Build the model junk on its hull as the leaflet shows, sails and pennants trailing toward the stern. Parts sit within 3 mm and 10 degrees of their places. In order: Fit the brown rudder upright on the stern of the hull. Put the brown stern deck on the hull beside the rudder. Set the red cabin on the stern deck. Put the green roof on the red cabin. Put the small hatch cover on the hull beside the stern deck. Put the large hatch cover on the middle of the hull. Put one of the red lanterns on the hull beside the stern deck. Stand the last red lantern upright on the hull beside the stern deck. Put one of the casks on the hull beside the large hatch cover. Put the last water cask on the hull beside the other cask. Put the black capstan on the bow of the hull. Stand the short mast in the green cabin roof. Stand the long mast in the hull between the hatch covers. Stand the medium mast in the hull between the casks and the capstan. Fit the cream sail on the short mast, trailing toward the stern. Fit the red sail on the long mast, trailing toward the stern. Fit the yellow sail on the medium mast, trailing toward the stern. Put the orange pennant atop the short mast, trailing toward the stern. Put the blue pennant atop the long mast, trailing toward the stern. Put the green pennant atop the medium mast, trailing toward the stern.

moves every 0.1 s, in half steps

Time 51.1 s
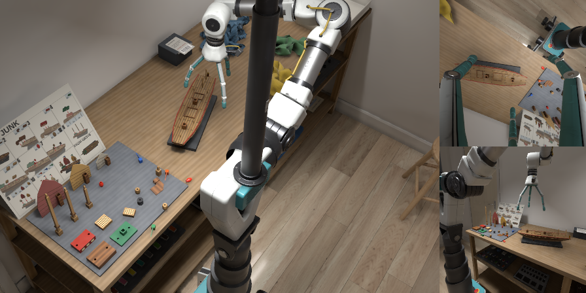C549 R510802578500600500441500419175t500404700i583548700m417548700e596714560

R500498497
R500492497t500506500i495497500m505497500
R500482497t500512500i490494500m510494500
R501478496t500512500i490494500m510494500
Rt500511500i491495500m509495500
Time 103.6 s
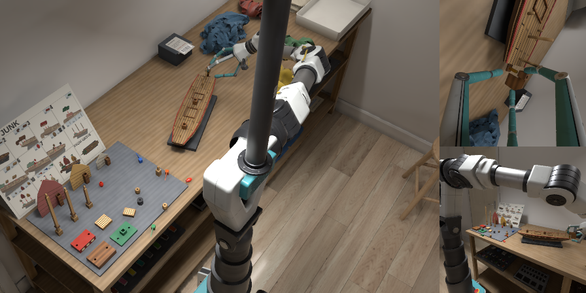C549 R510856664427568508438429532057t500467698i533517699m469516699e594772579

R501510496
R501510496
R500510494
R500512494
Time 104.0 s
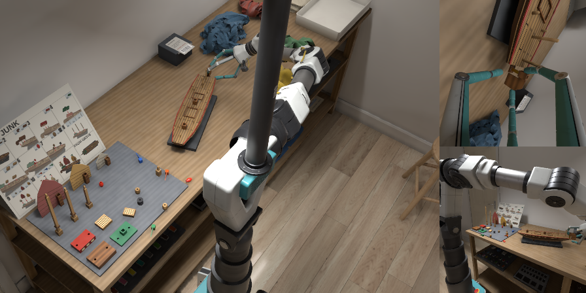C549 R510858664427567508438429532057t500467698i533517699m469516699e593773579

R500512497
R500512497
R500510497
R500510494
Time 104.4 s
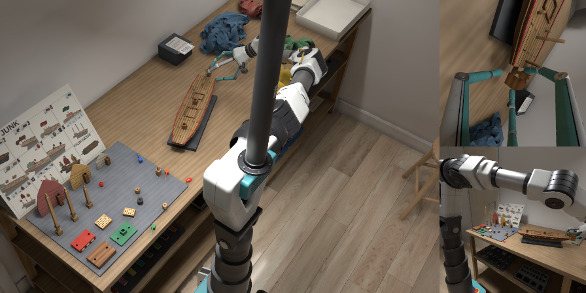C549 R510861664427567508438428532056t500467698i532517699m469516699e592775579

hold
R501504496
Rm504499500
hold
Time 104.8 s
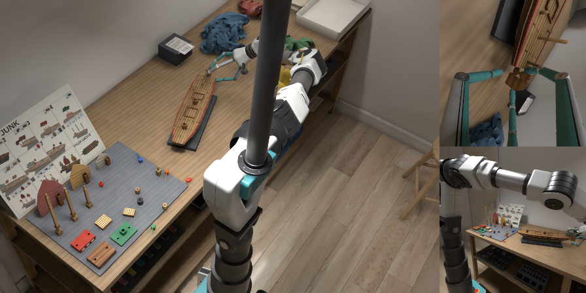C549 R510862664426567508438428532057t500467698i533518699m470517699e591775579

hold
R498500496
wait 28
R500498494t500499500i495498500m503499499
R500496494t500496501i498500500m500501500
Rt500492501i502502501m495504500
R500496494t500492501i504503501m494504501
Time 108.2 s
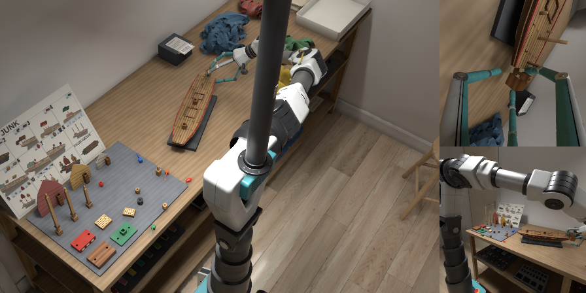C549 R510862664427567508438428532065t500461699i534519699m466519699e592775579

Ri504503500m495504500
Rm498502500
hold
hold
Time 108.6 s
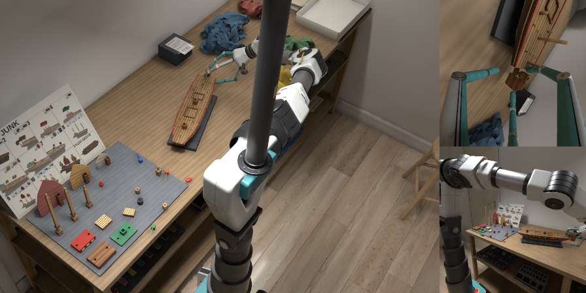C549 R510862664427568508438429532072t500458700i537521699m463522699e592775579

hold
hold
R501494496
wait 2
R500494497
hold
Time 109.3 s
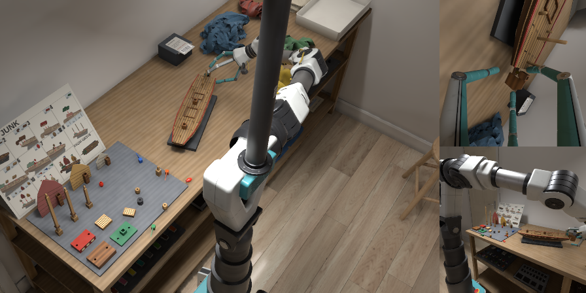C549 R510861664427568508438429532072t500458700i537521699m463522699e592775579

hold
hold
R501480496
R503464497
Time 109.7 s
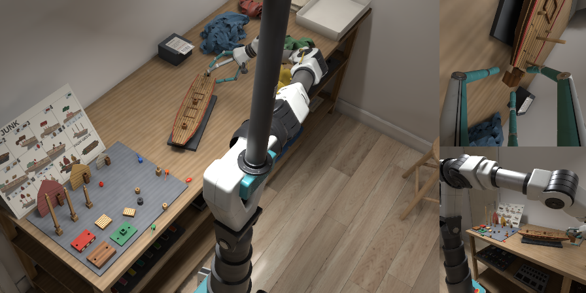C549 R510860664427568508438429532072t500458700i537521699m463522699e592774579

R509460505
R514470515
R511484512
hold
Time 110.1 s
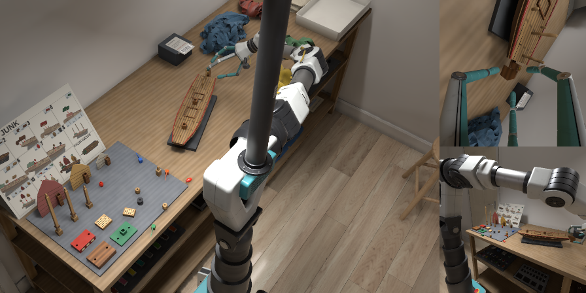C549 R512856667427568508438429532072t500458700i537521699m463522699e592773579

hold
hold
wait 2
R501498496
R500504494
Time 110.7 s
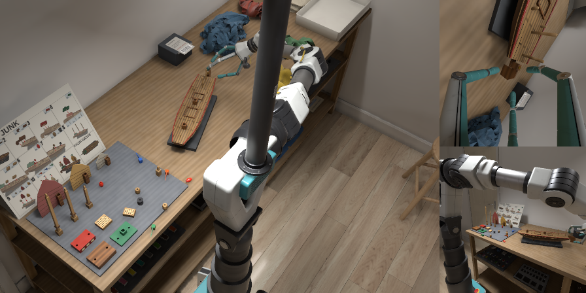C549 R512856667427568508438429532072t500458700i537521699m463522699e592773579

R500508494
R498510496
R500510497
R501512496
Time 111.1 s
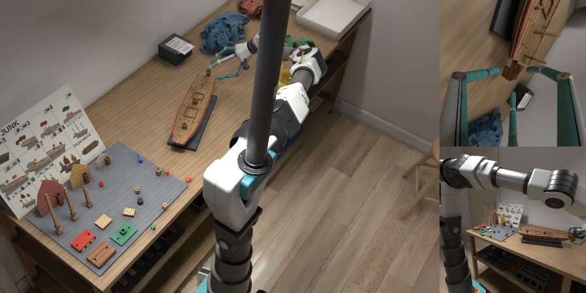C549 R512858667427567508438429532072t500458700i537521699m463522699e591774580

R501512496
hold
hold
hold
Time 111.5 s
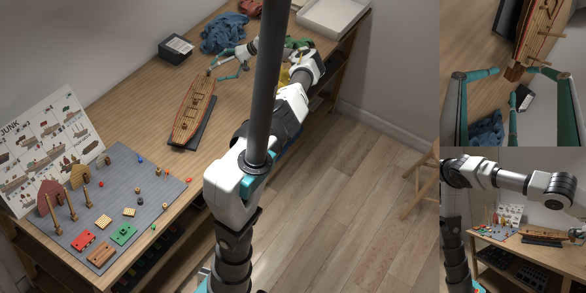C549 R512860667427568508438429532072t500458700i537521699m463522699e590776580

R501496496
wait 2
R514474494
R524448492
R521412492
R512386492
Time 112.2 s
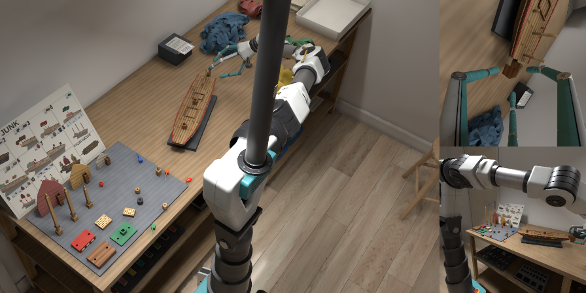C549 R515853667427568508438429532072t500458700i537521699m463522699e595771579

R504372493
R501370496
R501388496
R501412496
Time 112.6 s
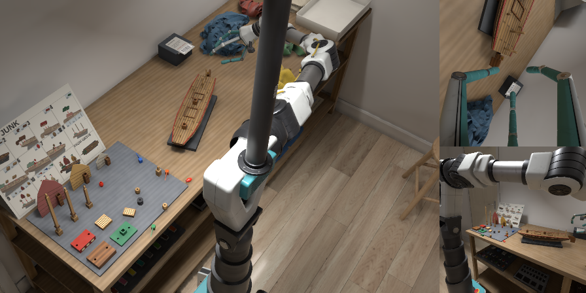C549 R515833666427568508438429532072t500458700i537521699m463522699e600763577

R500446494
hold
hold
hold
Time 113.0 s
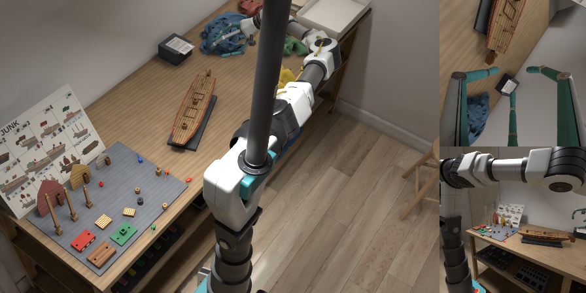C549 R515826666427568508438429532072t500458700i537521699m463522699e601761576

hold
B497501505
B490505519
B482510536
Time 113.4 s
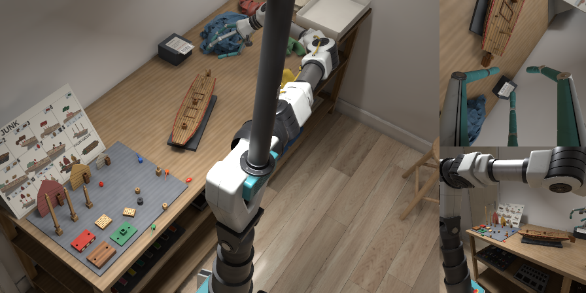C549 R511827665426567506437429530072t500458700i537521699m463522699e599761576

B477514545
B477513544
B483509532
hold
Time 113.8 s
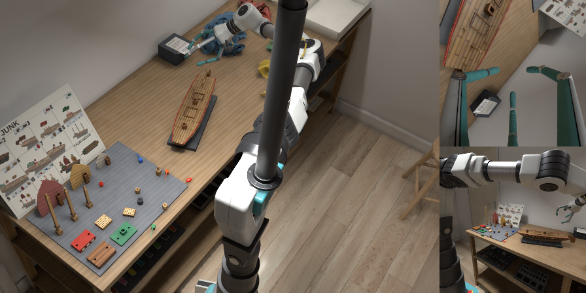C549 R488825649426568497433429522072t500458700i537521699m463522699e588761574

hold
hold
hold
hold
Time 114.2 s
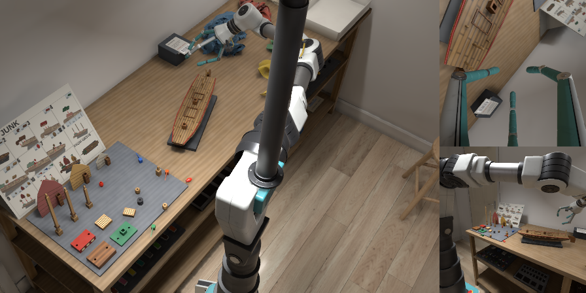C549 R489827651426568497434429522072t500458700i537521699m463522699e587762575

hold
hold
hold
hold
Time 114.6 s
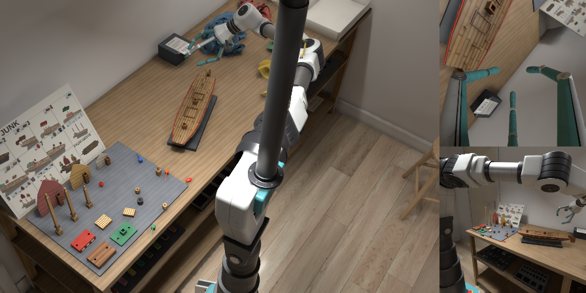C549 R489826651426568497434429522072t500458700i537521699m463522699e588761575

hold
E497500
E479497
E450493
E424490
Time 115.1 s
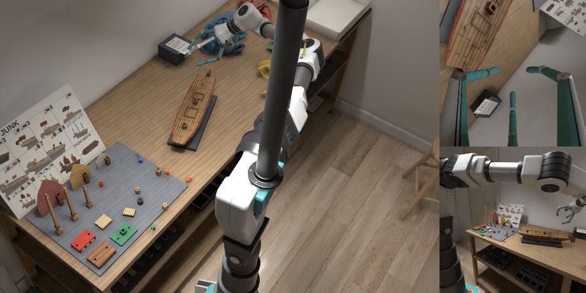C549 R489826651426568497434429522072t500458700i537521699m463522699e588761575

E416489
E431491
R501496496
hold
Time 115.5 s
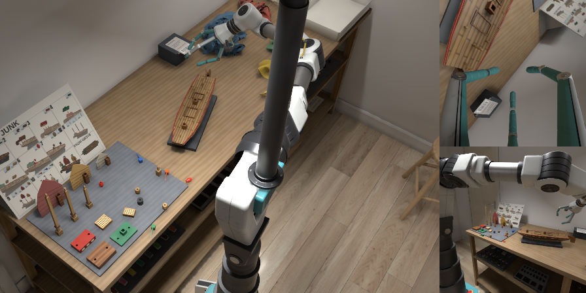C549 R489826651426568497434429522072t500458700i537521699m463522699e588761575

hold
hold
hold
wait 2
R494490477504496497500t500497500i502501500m498501500
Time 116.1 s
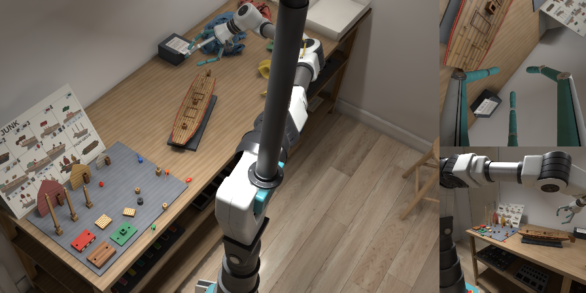C549 R489826651426568497434429522072t500458700i537521699m463522699e588761575

R485486454509490496500
R474488419514480494500
R464498390521472490500
R455506367524468488500
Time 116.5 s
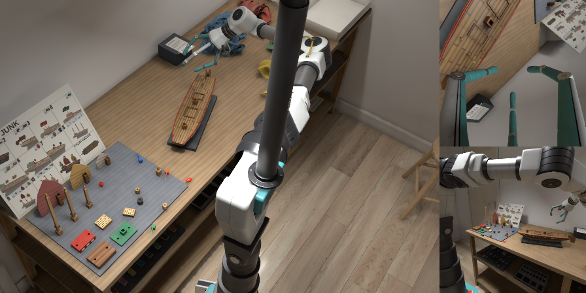C549 R485826637430571495429430508076t500455700i539522699m461523699e592758573

R448508355525464486500
R444508346528462485500
R444510341528460485500
R442510336528458485500
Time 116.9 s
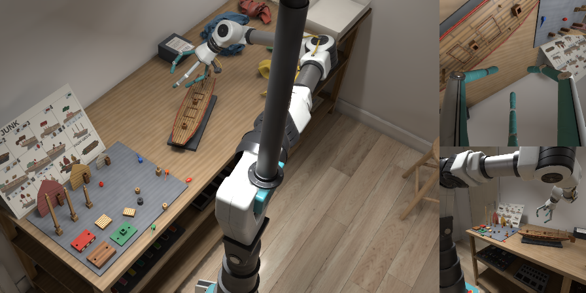C549 R476829611438578493424438480076t500455700i539522699m461523699e596755571

R443510334528458485500
R443512334529458483500
R443514334529458483500
R442514336531458484500
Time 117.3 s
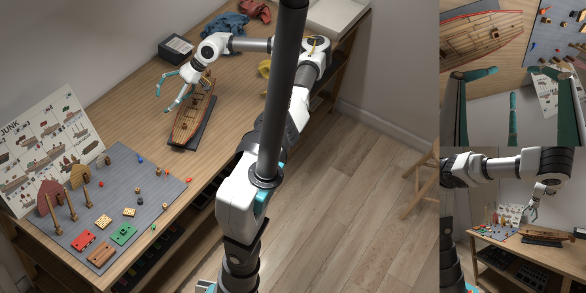C549 R466832584447585493427451452077t500455700i539522699m461523699e593756573

R442516336531458484500
R442516336531460484500e404540530
R442520336529460483500
R442520336526458484500
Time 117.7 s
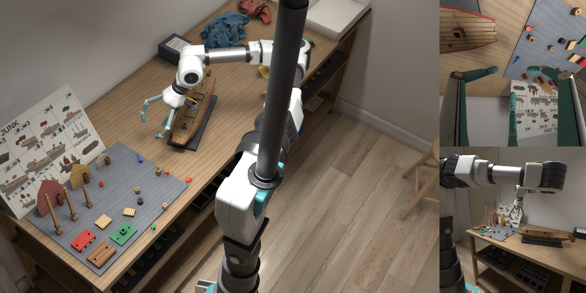C549 R458835560456589496436465431077t500455700i539522699m461523699e577763578

R442524336522456484500
R443526339517452484500
R443528339513452484500e338542496
R443528339513450484500
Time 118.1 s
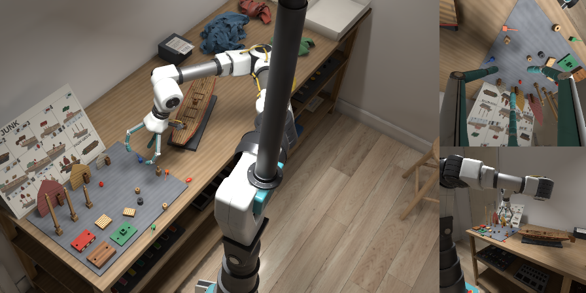C549 R449840533465594495455479413077t500455700i539522699m461523699e551772580

R443530339511450483500
R443532339511450483500
R443534339511452483500
R444536337513452484500e330528420
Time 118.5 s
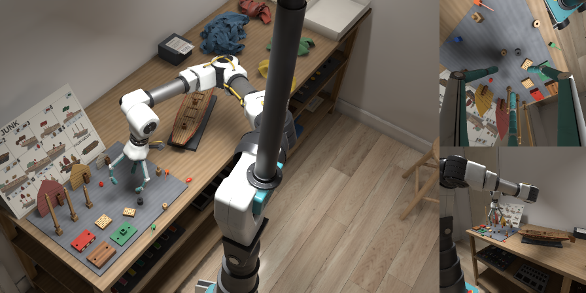C549 R438847502478597493483489402077t500455700i539522699m461523699e520779572

R444536337512452486500e337522406
R446536338512450486500
R445536340510450485500
R447536345510452485500
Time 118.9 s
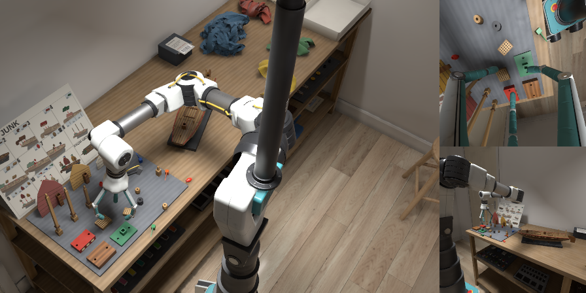C549 R429854475489599495512496401077t500455700i539522699m461523699e491783554

R448534350510454485500
R453532359511456488500
R457532373511458488500
R470538404506470492500
